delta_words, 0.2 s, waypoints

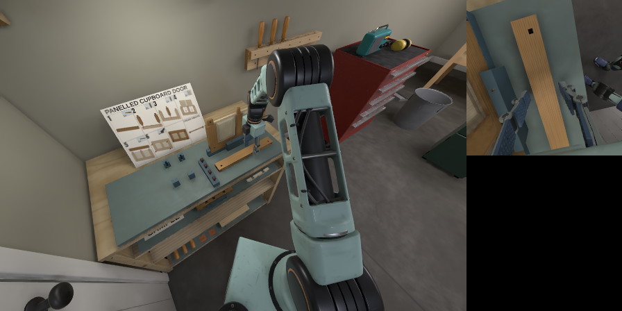R 90 645 558, 0 100 0, 55 0 -83, 63. Base. Camera 1524, 0 79 62, 100 0 0

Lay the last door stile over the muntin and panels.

R right 0 tipaway 0 close 39 B500500500
